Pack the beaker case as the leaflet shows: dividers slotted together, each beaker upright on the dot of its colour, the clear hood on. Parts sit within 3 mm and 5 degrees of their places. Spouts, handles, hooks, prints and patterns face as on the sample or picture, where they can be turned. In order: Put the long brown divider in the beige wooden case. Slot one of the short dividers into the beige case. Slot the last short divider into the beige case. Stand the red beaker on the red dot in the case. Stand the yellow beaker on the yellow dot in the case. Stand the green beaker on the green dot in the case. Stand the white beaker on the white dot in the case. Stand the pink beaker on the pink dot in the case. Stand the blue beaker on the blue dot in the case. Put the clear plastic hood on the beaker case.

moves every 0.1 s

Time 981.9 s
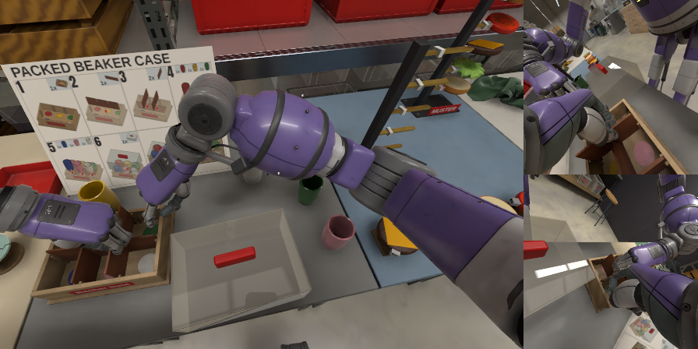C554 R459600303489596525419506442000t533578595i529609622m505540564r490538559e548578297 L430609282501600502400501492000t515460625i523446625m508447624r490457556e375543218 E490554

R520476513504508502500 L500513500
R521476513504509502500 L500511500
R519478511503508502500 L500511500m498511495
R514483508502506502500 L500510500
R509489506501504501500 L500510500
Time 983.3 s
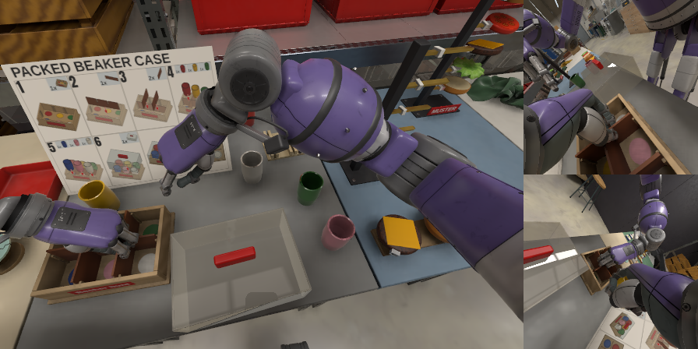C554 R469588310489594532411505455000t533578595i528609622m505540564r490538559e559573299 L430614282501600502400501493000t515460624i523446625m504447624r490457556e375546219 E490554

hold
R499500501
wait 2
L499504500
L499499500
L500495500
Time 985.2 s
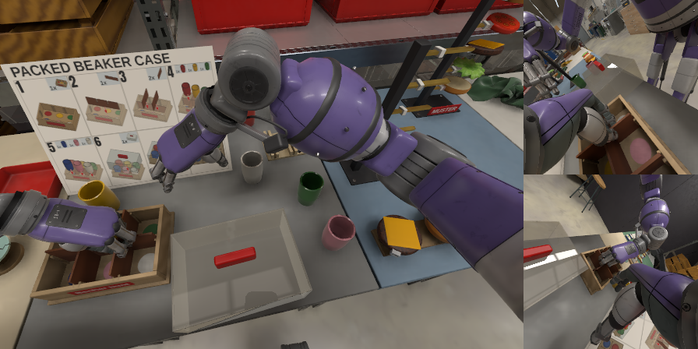C554 R469588310489594532411505455095t517493625i524606624m506601626r490540565e559573298 L430612281501600502400501493000t515460624i523445625m504447625r490457556e375545219 E490554

Rm501510499
Rr500500501
R503499504500501499500t500508501i500495501m500494500 L500501500t504468485i497514494m501514492
R508499512499501498500t500511501i500489501m500488500 L500505500t505467483i497515493m501515491
R515498522497501497500t500513501i500488501m500488500 L500507500
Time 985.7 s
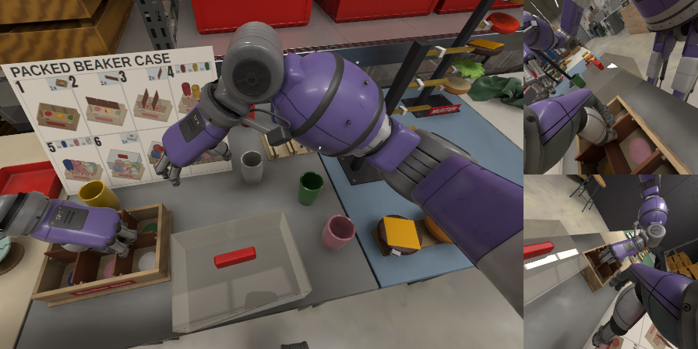C554 R471587313491595531411506456084t515498625i524597626m506597625r490540566e560572299 L430614282501600502400501493000t514459624i522445625m502448624r490457556e375545219 E490554

R520499533495501495500t500511500i500489500m500488500 L501506500t506466483
R523499541494500494500t500502500i500499500m500499500 L500505500t502482493i499508497m502508496
R522501544495500495500t500514500i500494500m500493500r500500498 L500504499t499500500i500499500m499500500
R520502546496500496500t500503500i500497500m500496500r501500500 L500503499t499501500m499499500
R519503548497501496500r500500501 L500501499t500501500i500498500m499498500
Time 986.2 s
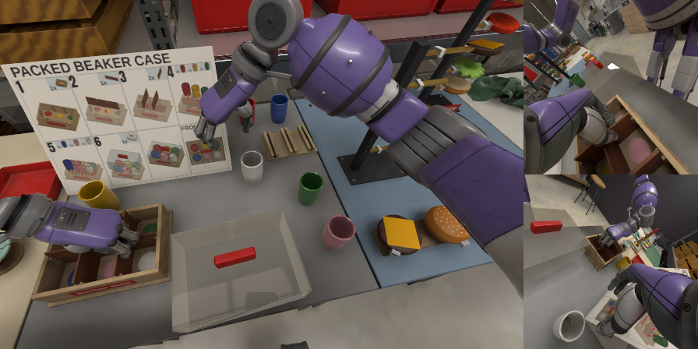C554 R483588336500598522411510455062t515510625i524588626m506587625r490540565e561565303 L431614282501600502400501493002t514462625i522444625m502447624r490457556e375546219 E490554

R516504548498502497500t500503500i500498500m500497500r500500501 L500493500t500501499i500498500m499498500
R514506548t500499500m500499500 L500484500t500502499i500497500m499497500
R513508549502503500500 L499481499501499500500t501506499i500495500m501493500r500502504
R511509550503504502500 L496482496503499501500t501505500i501496500m503491501r500503506
R507510550505505503500 L491480490506500501500i501499500m504496501r500502506
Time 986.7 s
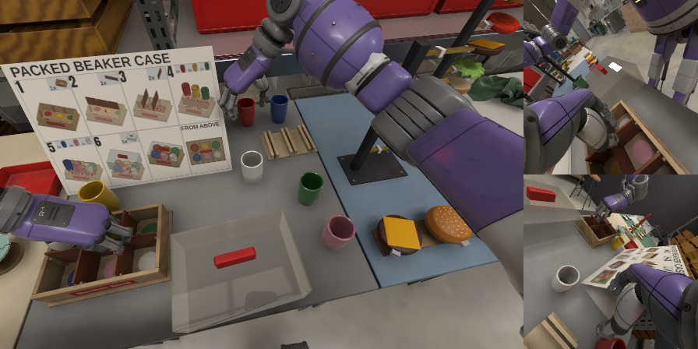C554 R490592363500598521409509460062t515509625i524586626m506585625r490540566e553557307 L429606280500600505400500492014t515467624i523439625m504438625r490460561e375542216 E490554

R504511549507505505500 L484474482508500501500r500500506
R500512546510506507500 L478468477508499502500
R497513543513508508500 L475464474508499502500r500500503e509457451
R495514537514508508500 L475464472508500502500t500499500
R494514528513507508500 L475464473508500502500
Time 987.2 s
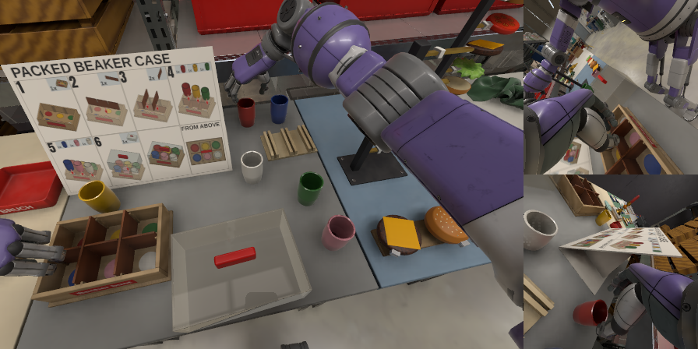C554 R489599386491591540404503472062t515508625i524586626m506585625r490540566e541551308 L417588268496598521400498491014t515467624i523439625m506439625r490460566e378521193 E490554

R494515519511505506500 L475464473507500501500
R495514511508504504500 L474463473507499501500
R497510505505502502500 L474466474506499502500
L476469475506500502500
L480475479506500501500
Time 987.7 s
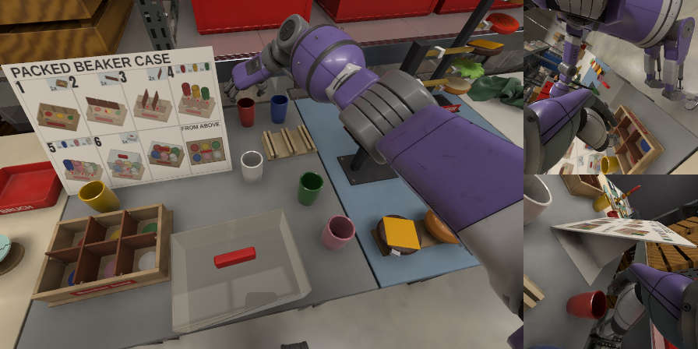C554 R488603390488586549403500476062t515508625i524586626m506585625r490540566e540555307 L403569254493594534401496490013t515467624i523440625m506439625r490460566e393511169 E490554

R500501500 L485484484504499501500
L491492491502499501500
L496497497
hold
hold
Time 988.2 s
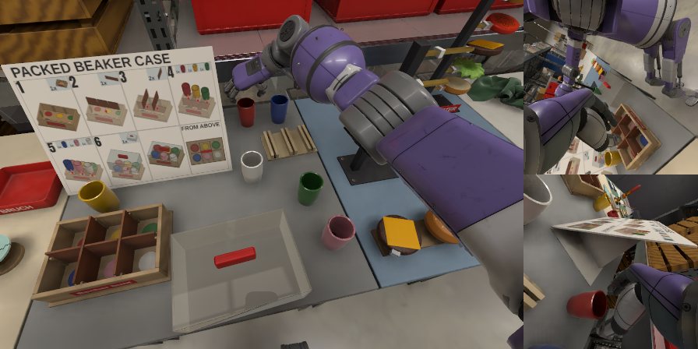C554 R488604390488586549403500477062t515508625i524586626m506585625r490540566e541556307 L400565251492592537401496489013t515467624i523440625m506439625r490460566e398511164 E490554

hold
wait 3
R500500499
hold
R500500500
hold
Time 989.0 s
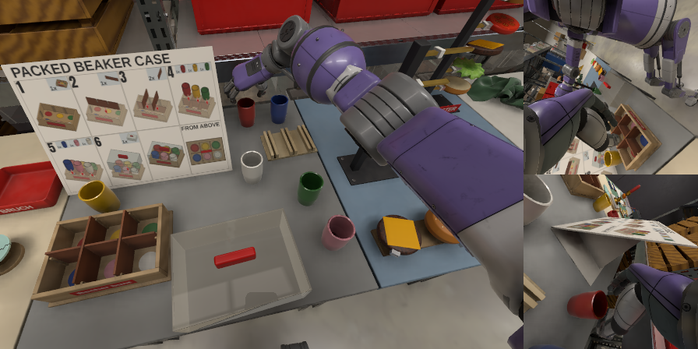C554 R488604390488586549403500477062t515508625i524586626m506585625r490540566e541556307 L400565251492593537401496489013t515467624i523440625m506439625r490460566e398511164 E490554

R499500500
R498506499
R498512498
R498515498
R499514499t500501500i500498500m500497500
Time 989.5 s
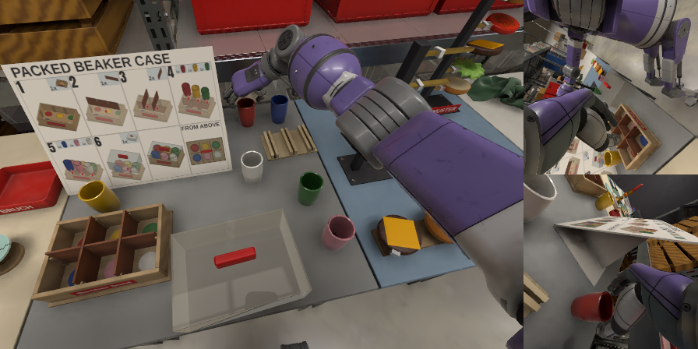C554 R487608390488586549403500477062t515508625i524586626m506585625r490540566e540557306 L400565251492593537401496489013t515467624i523440625m506439625r490460566e398511164 E490554

R500510500t500503500i500496500m500495500
R500506500m500495500
Rt500504500i500496500m500495500
Rt500503500i500496500m500495500
Rt500504500i500495500m500495500
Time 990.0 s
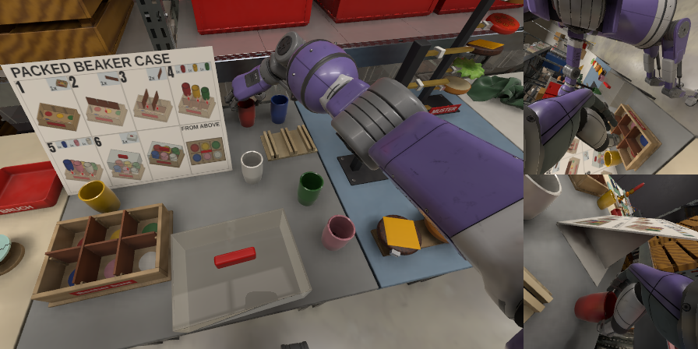C554 R487611389488586549403500477051t515513625i524580626m506578625r490540566e538557306 L400565251492593537401496489013t515467624i523440625m506439625r490460566e398511164 E490554

Rt500504500i500495500m500495500
Rt500499500i500494500m500500499
Ri500494500m500501500
Rt500505499i500498499m500497499
Rt501512499i500498499m500494499r500500497
